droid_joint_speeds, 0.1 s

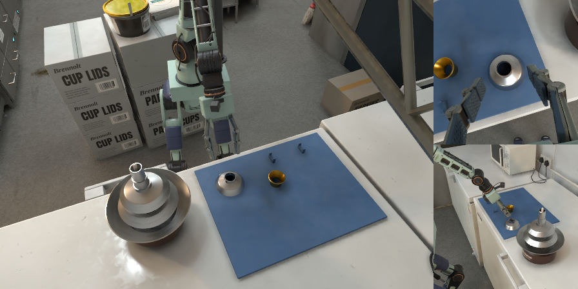R joints -39 8 -35 122 16 21 -15, 537 57 142, 50 6 -87, 12 -99 0, 73. Torso joints 311. Base. Camera 1136 -50 870, -65 9 -75, 16 99 -2

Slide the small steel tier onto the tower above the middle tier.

[0.34, 0.24, 0.36, 0.02, 0.48, -0.23, -0.42, 0.47, -0.001, 0.000, 0.000, 0.00]
